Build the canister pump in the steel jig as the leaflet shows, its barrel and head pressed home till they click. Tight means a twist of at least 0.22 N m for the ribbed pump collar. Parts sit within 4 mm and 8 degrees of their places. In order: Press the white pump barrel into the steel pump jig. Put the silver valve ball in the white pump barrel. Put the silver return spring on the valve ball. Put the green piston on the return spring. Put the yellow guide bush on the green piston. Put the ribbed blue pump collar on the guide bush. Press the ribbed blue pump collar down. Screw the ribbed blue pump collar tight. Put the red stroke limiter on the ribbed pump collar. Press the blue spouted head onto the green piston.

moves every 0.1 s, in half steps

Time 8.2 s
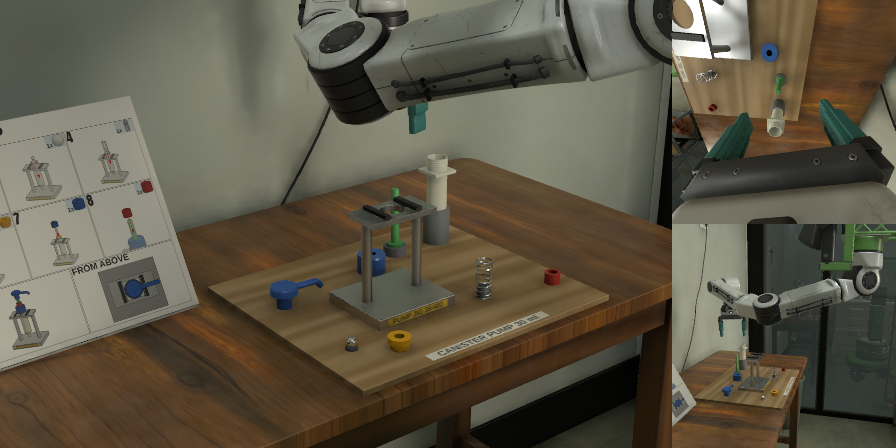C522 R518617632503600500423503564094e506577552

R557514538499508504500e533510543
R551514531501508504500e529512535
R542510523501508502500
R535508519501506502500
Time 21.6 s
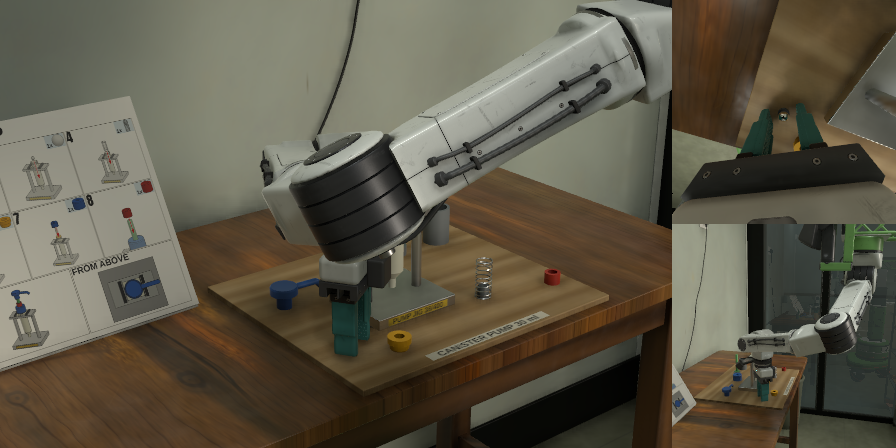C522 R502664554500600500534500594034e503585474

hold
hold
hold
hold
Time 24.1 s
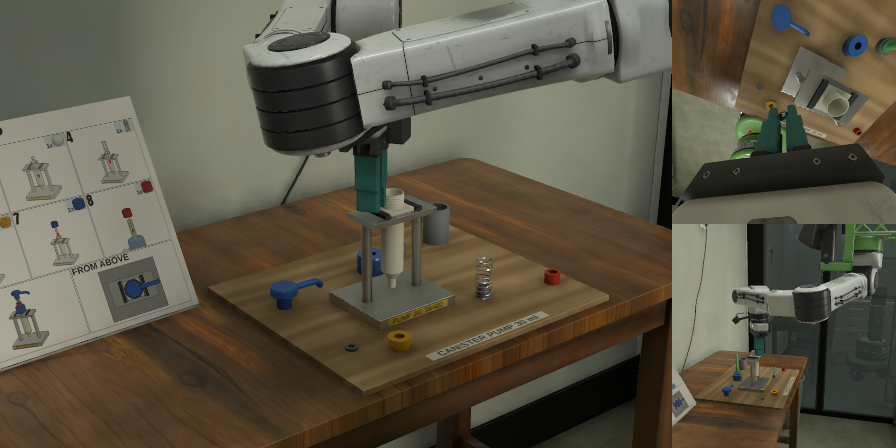C522 R510623571500600500534500594012e492565491

R536472583e487484593
R529494566e494492574
R520512542
R510514520
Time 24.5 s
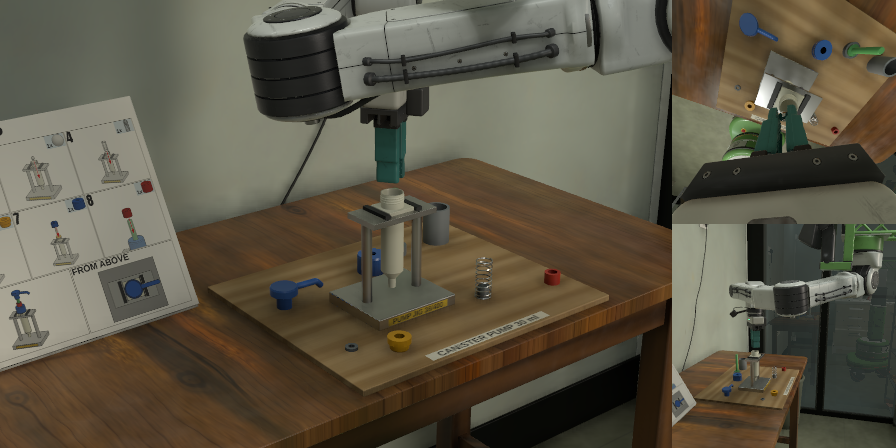C522 R516621585500600500534500594012e491564507

R504508507
hold
hold
hold
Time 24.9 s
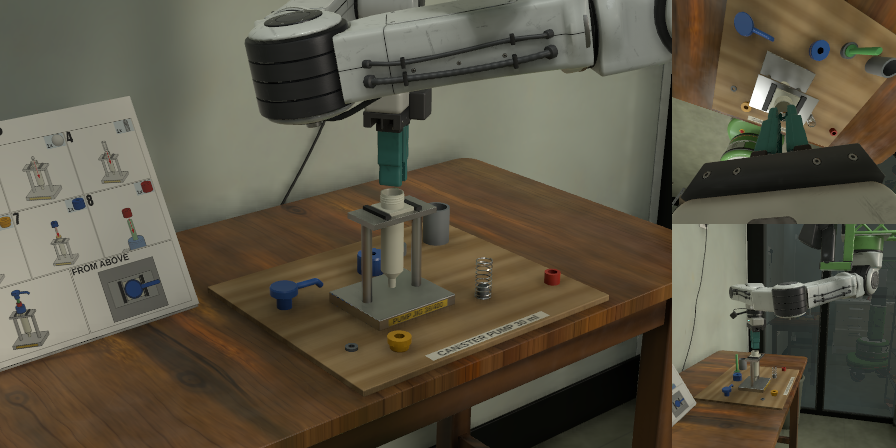C522 R516622586500600500534500594012e491564507

R498510499
R498518499
R500516500
hold
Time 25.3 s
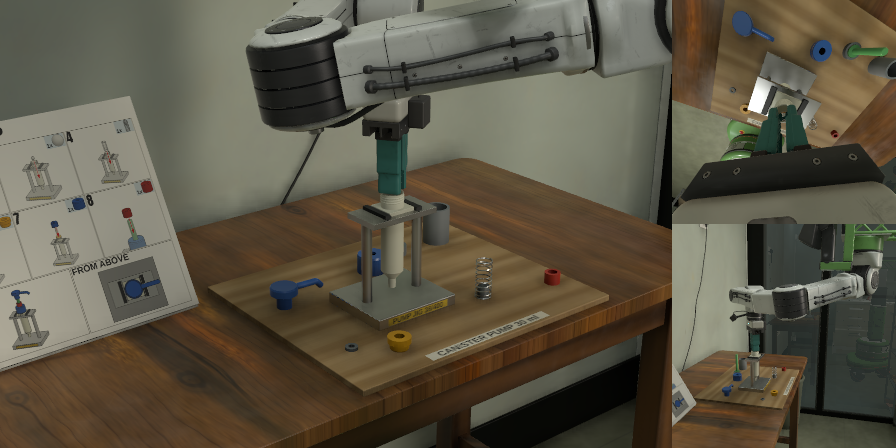C522 R516625586500600500534500594012e491566507

R500502500
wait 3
R502498499500500500510
hold
R500500500
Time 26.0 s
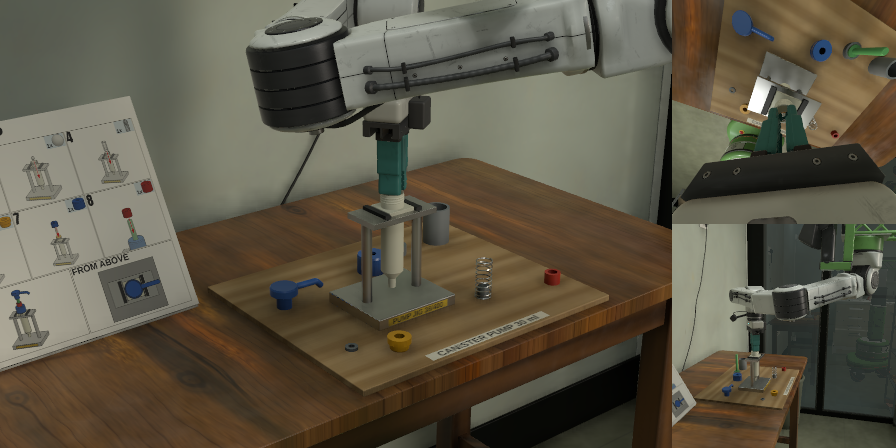C522 R516625586500600500534500594016e491566507

hold
hold
hold
hold
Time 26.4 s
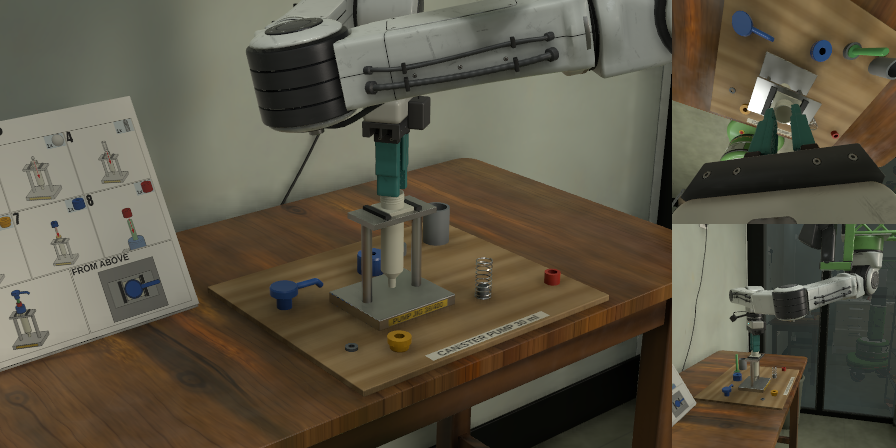C522 R516625586500600500534500594022e491566507

hold
hold
R520484503500500500521
R543474504
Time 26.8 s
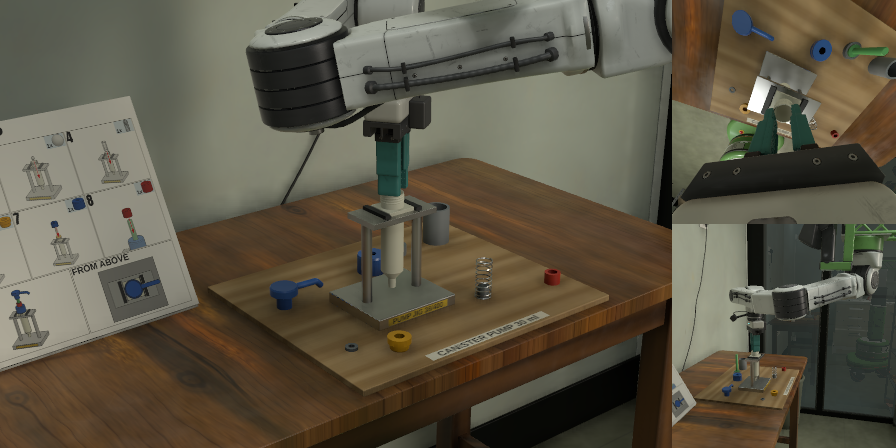C522 R517624586500600500534500594022e491566508

R574486510
R595512512
R601540513e511526561
R593560511e516538558
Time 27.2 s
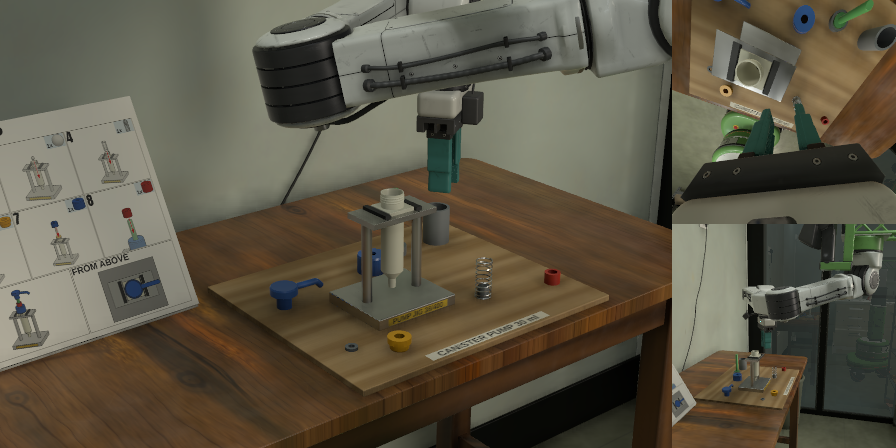C522 R533624588500600500534500594031e492569518

R571580509
R550590507
R526580503
R513560501
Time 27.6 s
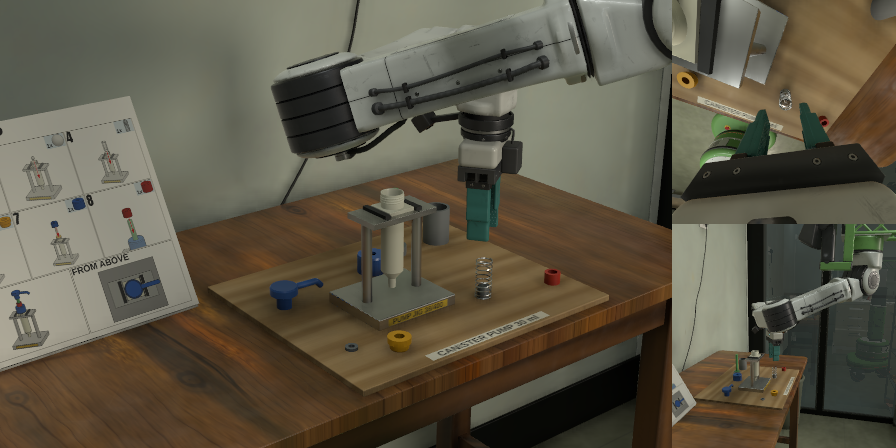C522 R547643590500600500534500594043e497579524

R504536499
R500514500
R500502500
hold
hold
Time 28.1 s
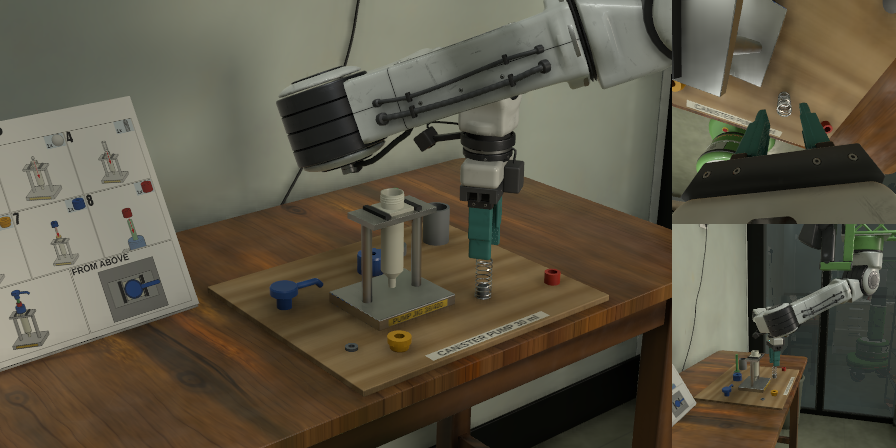C522 R547648590500600500534500594043e498582524

R500514500
R500528500
R502532499
R500526500
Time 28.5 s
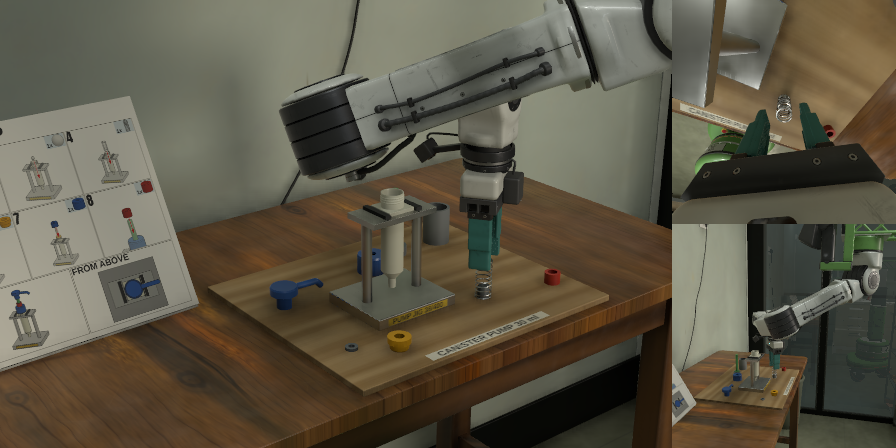C522 R547652590500600500534500594043e498585524

R500514500
R500504500
hold
R502500499500500500471
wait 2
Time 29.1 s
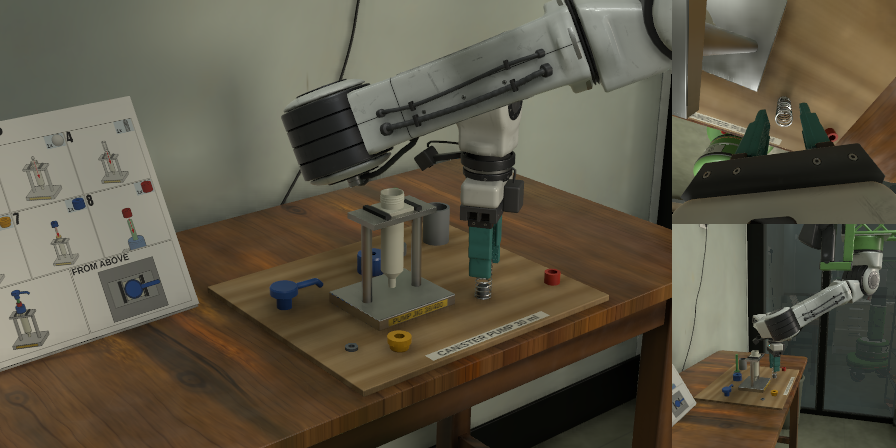C522 R547655590500600500534500594043e499586524

hold
hold
hold
hold
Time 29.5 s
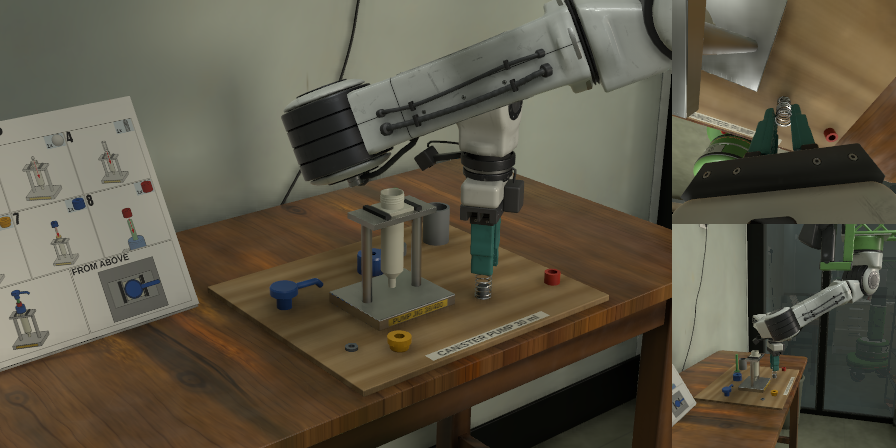C522 R547654590500600500534500594022e499586524

hold
R500498500500500500492
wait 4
R500500500
hold
hold
R500476500
R500448500
R498422501
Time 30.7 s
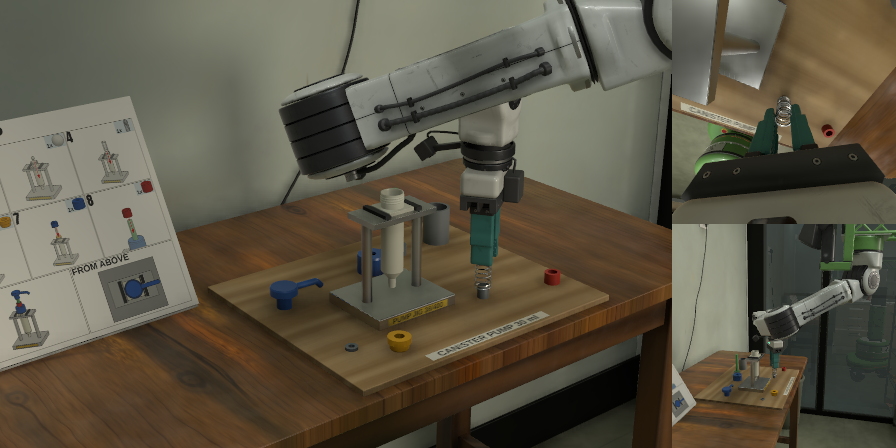C522 R547649590500600500534500594022e498583524

R496408499e482444509
R491400498e481438505
R485398498e483444499
R474402497
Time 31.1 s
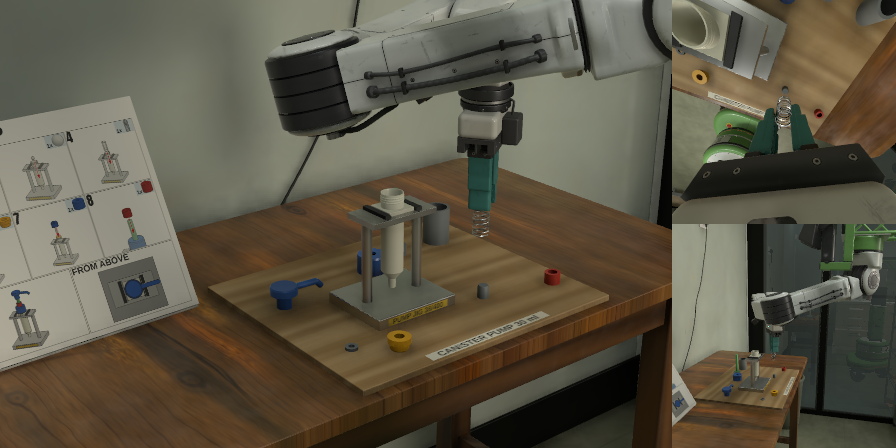C522 R545629590500600500534500594022e494572525

R461408494
R441422492
R424440488
R413466487
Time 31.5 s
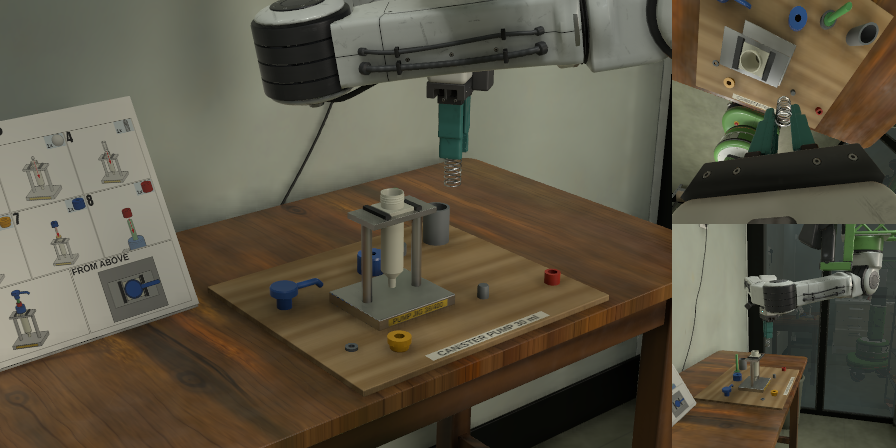C522 R534612588500600500534500594022e491562518

R409488488e493484446
R424500490501500502500
R446504493
R470506496
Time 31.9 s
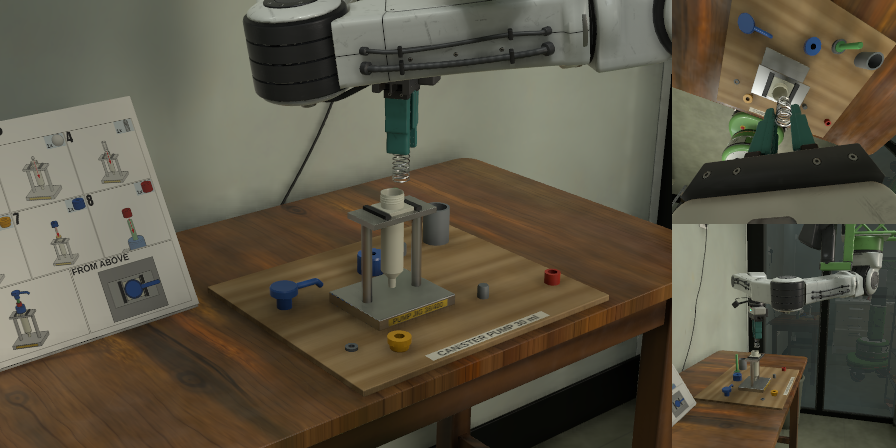C522 R518611586500600500534500594022e490560509

R487504498
hold
R500500500
hold
hold
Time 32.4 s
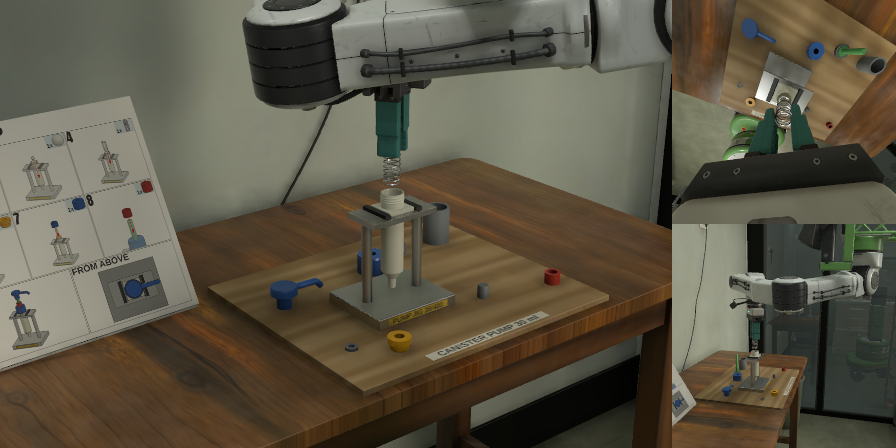C522 R516612586500600500534500594022e490560508

R502512501
R502526501
R501538502
R500542500
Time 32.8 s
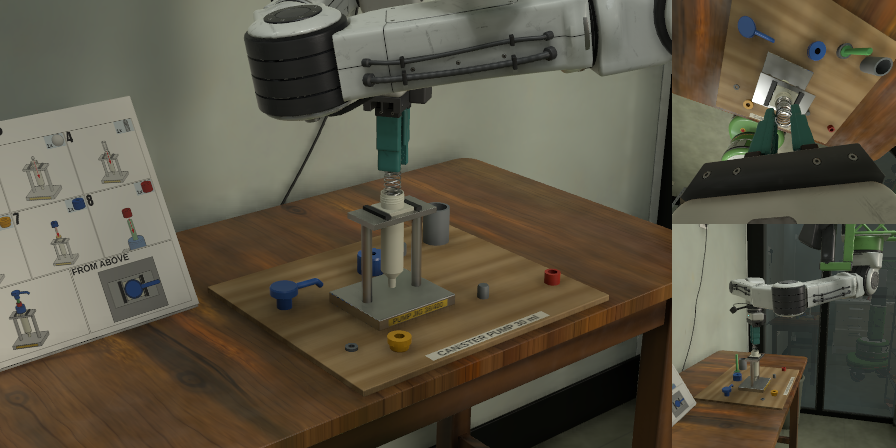C522 R516617586500600500534500594022e491563508

R499542498
R499538498
R500524500
R500512500
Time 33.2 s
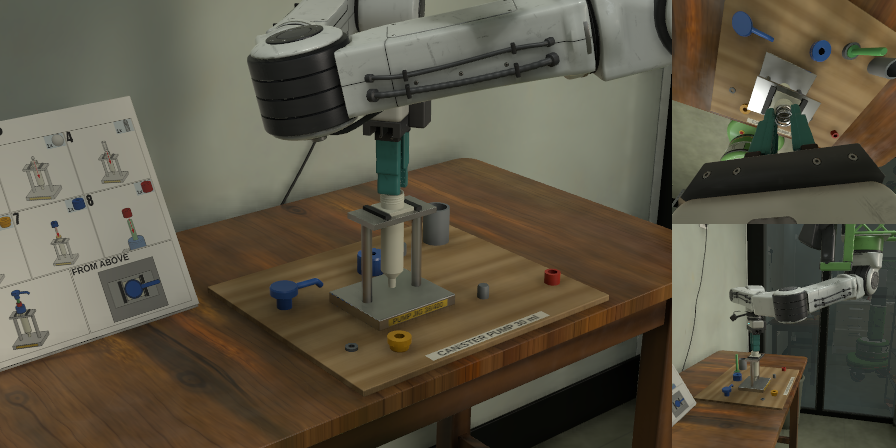C522 R516625586500600500534500594022e492568507

hold
R502500499
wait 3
R500498500500500500510
R500498500500500500509
hold
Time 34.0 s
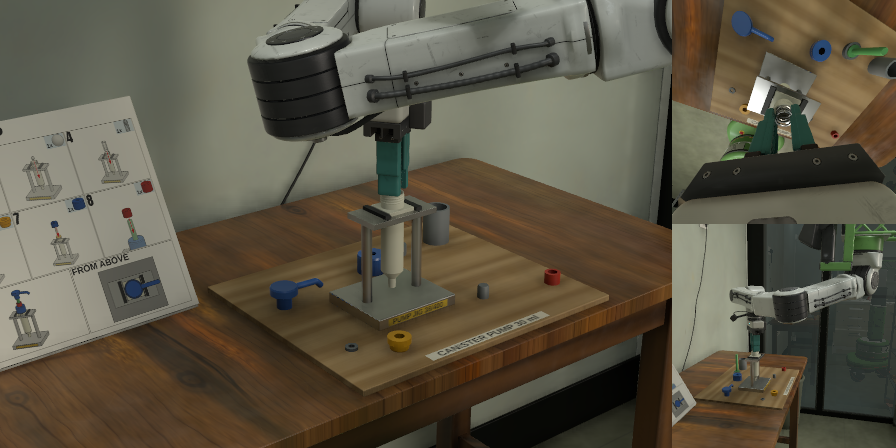C522 R516625586500600500534500594025e492568507

R500500500
hold
hold
hold
hold
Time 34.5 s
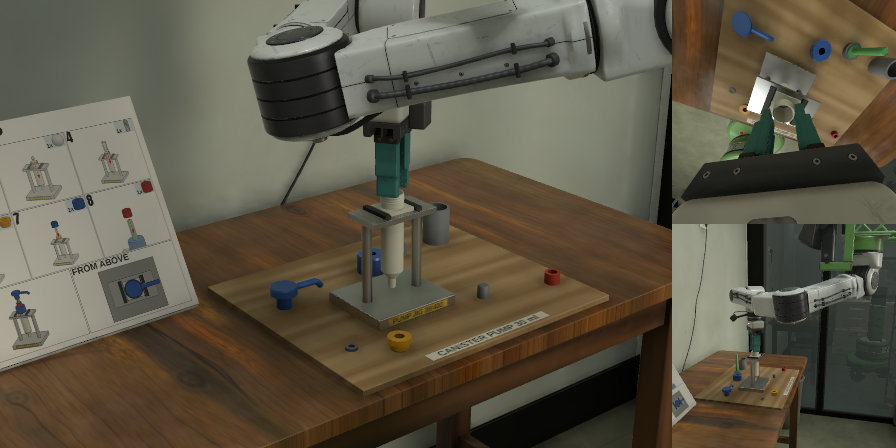C522 R516625586500600500534500594031e492568507

R502486520e498484521
R502474545
R505484577
R507504598
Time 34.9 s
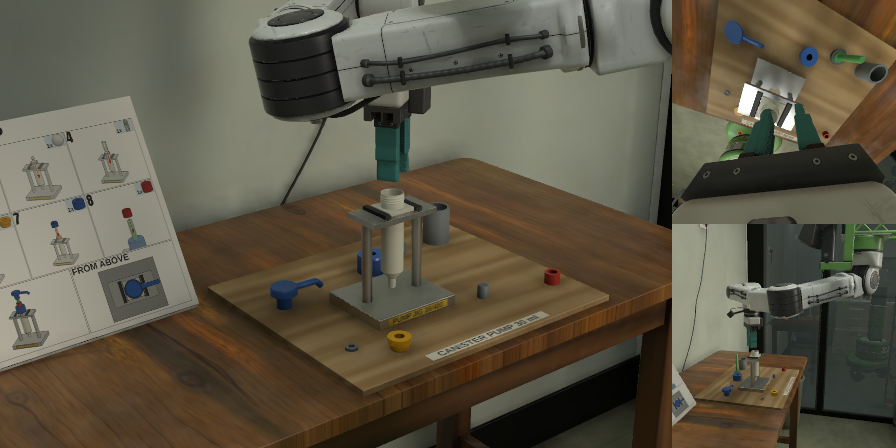C522 R517622595500600500534500594031e492566516

R508516610
R507524610
R508536608e532508599
R507544598
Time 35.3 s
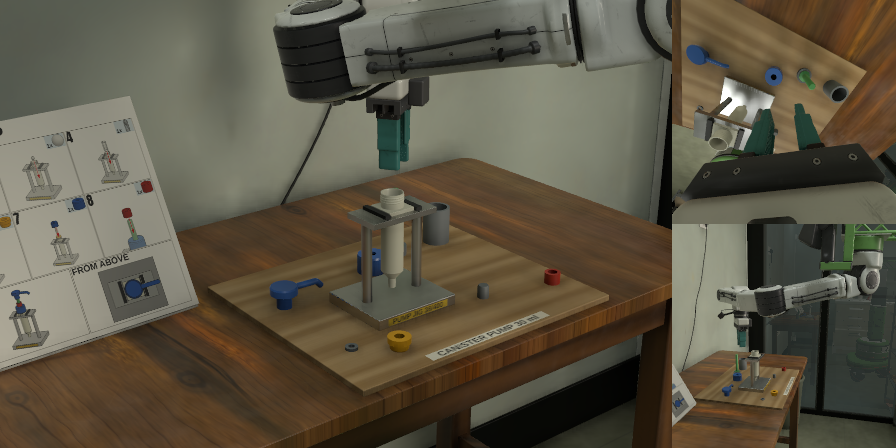C522 R518627618500600499534500594031e497567538

R503546570
R501544541
R499530519
R500516506
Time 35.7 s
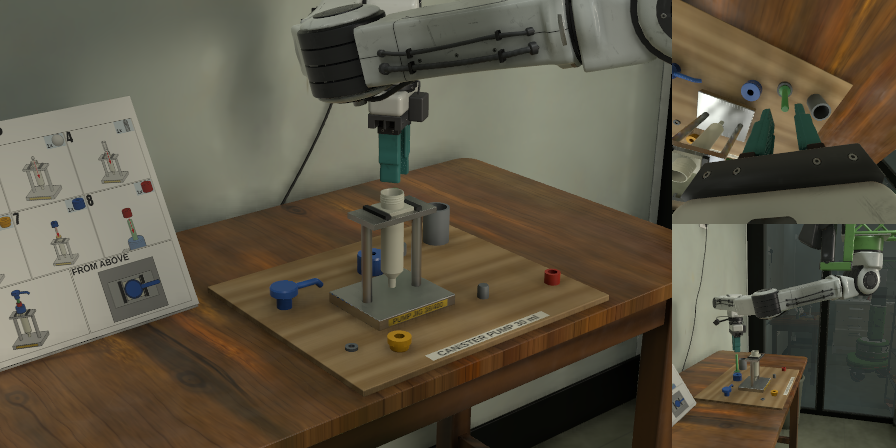C522 R519635629500600500534500594031e502571548

hold
hold
hold
R502518499
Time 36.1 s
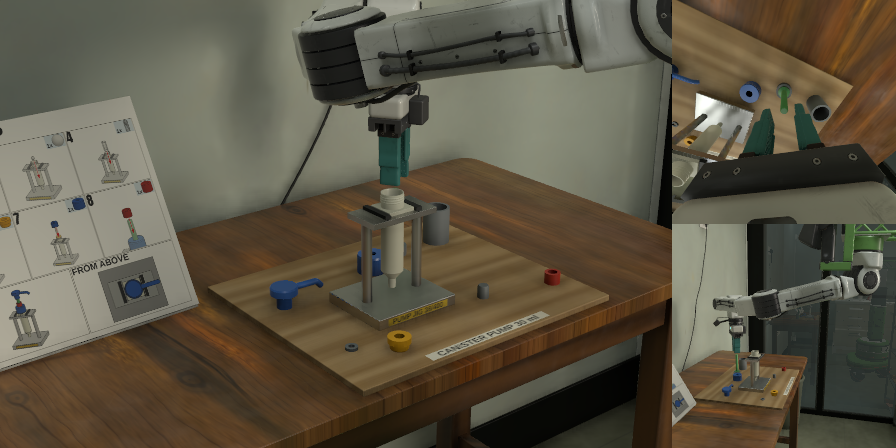C522 R519636629500600500534500594031e502571548

R502538499
R502544499
R500536500
R502522499
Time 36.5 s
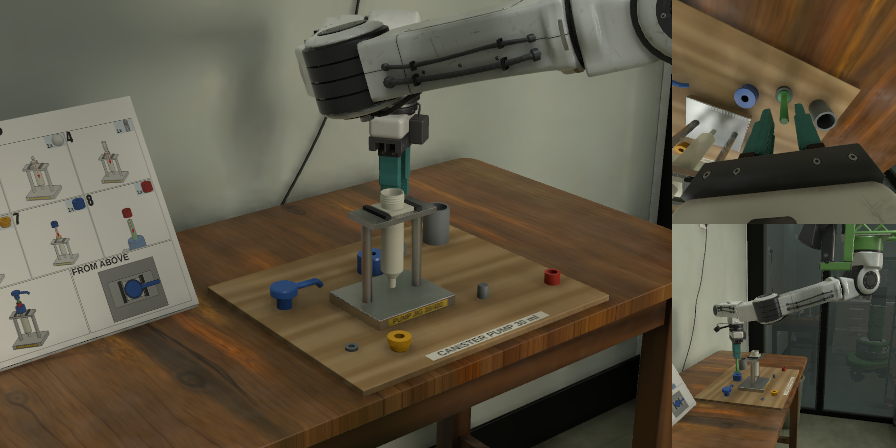C522 R519644629500600500534500594031e504576548

hold
hold
R500498500500500500476
hold
hold
